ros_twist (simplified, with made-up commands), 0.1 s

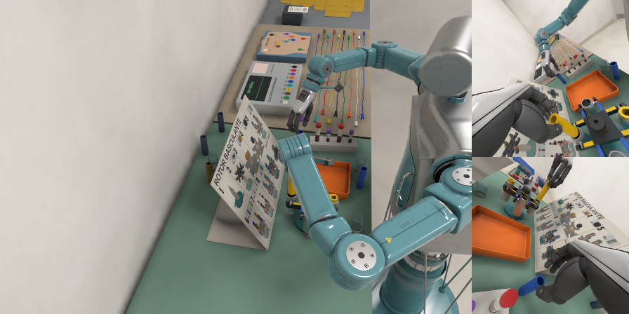R 477 -218 113, 2 3 -100, 54 84 4, 37, tips 15 21 124, 24 73 125, 7 73 126. L 461 114 211, -2 -6 -100, -30 95 -5, 16, tips 15 -30 124, 24 -62 125, 7 -61 125. Base. Camera 376 916 1020, 22 -70 -68, -97 -25 -6

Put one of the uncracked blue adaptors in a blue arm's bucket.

right_twist: {linear: {x: 0.000, y: 0.000, z: 0.000}, angular: {x: 0.00, y: 0.00, z: 0.00}}
right_gripper: {position: 0.037}
right_thumb: {thumb_x: 0.000, thumb_y: 0.000, thumb_z: 0.000}
right_index: {index_x: 0.000, index_y: 0.000, index_z: 0.000}
right_middle: {middle_x: 0.000, middle_y: 0.000, middle_z: 0.000}
left_twist: {linear: {x: -0.002, y: 0.005, z: -0.034}, angular: {x: 0.00, y: 0.00, z: 0.00}}
left_gripper: {position: 0.001}
left_thumb: {thumb_x: 0.000, thumb_y: 0.000, thumb_z: 0.000}
left_index: {index_x: 0.000, index_y: 0.000, index_z: 0.000}
left_middle: {middle_x: 0.000, middle_y: 0.000, middle_z: 0.000}
cmd_vel: {linear: {x: 0.000, y: 0.000}, angular: {z: 0.00}}
